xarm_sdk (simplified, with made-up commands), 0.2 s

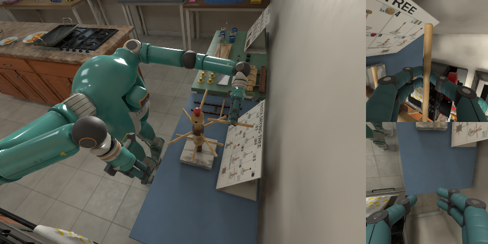R 368 -400 380, 18 1 -98, 98 0 18, 34, tips 0 -26 146, 12 25 146, -12 25 147. L 630 -60 324, 0 -87 -49, 0 -49 87, 7, tips 0 12 146, 12 -12 146, -12 -12 147. Base. Camera 624 -547 902, -27 58 -77, 95 30 -10
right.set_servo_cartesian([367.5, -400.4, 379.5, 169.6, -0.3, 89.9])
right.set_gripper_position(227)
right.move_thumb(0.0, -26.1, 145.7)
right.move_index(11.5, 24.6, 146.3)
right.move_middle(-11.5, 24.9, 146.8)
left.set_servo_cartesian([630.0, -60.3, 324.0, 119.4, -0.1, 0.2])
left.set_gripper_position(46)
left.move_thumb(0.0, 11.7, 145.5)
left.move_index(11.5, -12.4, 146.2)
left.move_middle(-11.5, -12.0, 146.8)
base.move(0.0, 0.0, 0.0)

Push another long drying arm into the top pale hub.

right.set_servo_cartesian([367.5, -400.5, 379.5, 169.6, -0.4, 89.9])
right.set_gripper_position(224)
right.move_thumb(0.0, -26.0, 145.8)
right.move_index(11.5, 24.3, 146.2)
right.move_middle(-11.5, 24.3, 146.8)
left.set_servo_cartesian([622.5, -56.9, 322.0, 119.4, -0.1, 0.7])
left.set_gripper_position(0)
left.move_thumb(0.0, 0.7, 141.3)
left.move_index(11.5, -4.3, 142.8)
left.move_middle(-11.5, -2.1, 143.0)
